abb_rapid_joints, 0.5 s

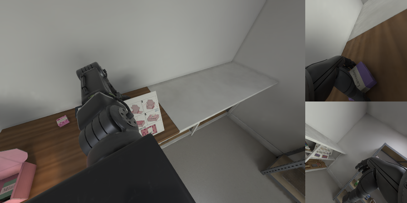R joints -43 20 27 131 74 -31 -44, 357 -310 1011, 55 15 -82, 79 22 57, 73, tips 13 -4 105, 18 82 105, 3 82 105, -10 83 102, -23 80 90. L joints 31 91 -109 67 79 20 45, 214 704 880, 0 0 -100, -85 -53 0, 81, tips 12 11 103, 18 -89 104, 3 -90 105, -11 -90 102, -23 -88 86. Torso joints 868. Base. Head 59 46. Camera 92 71 1539, 36 59 -72, 86 -52 0
T_ROB_R: MoveAbsJ [-42.6,19.7,26.7,130.9,73.6,-30.7,-44.3], vmax, fine, tool0;
T_ROB_R: g_MoveTo 73.4;
T_ROB_R: Set_thumb [12.8,-3.9,104.6];
T_ROB_R: Set_index [18.0,82.1,105.3];
T_ROB_R: Set_middle [3.4,82.2,105.5];
T_ROB_R: Set_ring [-10.2,82.8,102.3];
T_ROB_R: Set_little [-23.0,80.0,89.7];
T_ROB_L: MoveAbsJ [31.3,91.4,-109.1,67.5,78.6,19.9,45.1], vmax, fine, tool0;
T_ROB_L: g_MoveTo 80.6;
T_ROB_L: Set_thumb [12.4,10.8,102.9];
T_ROB_L: Set_index [18.2,-88.8,104.3];
T_ROB_L: Set_middle [3.0,-89.8,105.2];
T_ROB_L: Set_ring [-10.7,-90.2,102.1];
T_ROB_L: Set_little [-23.4,-88.1,85.5];
Set_torso [867.9];
Set_base [0.0,0.0,0.0];
Set_head [59.0,45.9];

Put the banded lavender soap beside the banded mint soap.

T_ROB_R: g_MoveTo 73.3;
T_ROB_R: Set_thumb [12.9,-4.2,104.5];
T_ROB_R: Set_index [18.1,82.7,105.3];
T_ROB_R: Set_middle [3.4,82.8,105.4];
T_ROB_R: Set_ring [-10.6,83.2,102.3];
T_ROB_R: Set_little [-23.7,82.6,88.5];
T_ROB_L: MoveAbsJ [31.3,91.4,-109.2,67.5,78.9,19.9,44.9], vmax, fine, tool0;
T_ROB_L: g_MoveTo 62.2;
T_ROB_L: Set_thumb [12.4,-5.2,104.2];
T_ROB_L: Set_index [17.5,-75.3,105.0];
T_ROB_L: Set_middle [3.0,-78.9,105.2];
T_ROB_L: Set_ring [-10.7,-79.7,102.1];
T_ROB_L: Set_little [-23.3,-80.8,89.2];
Set_head [58.9,46.0];
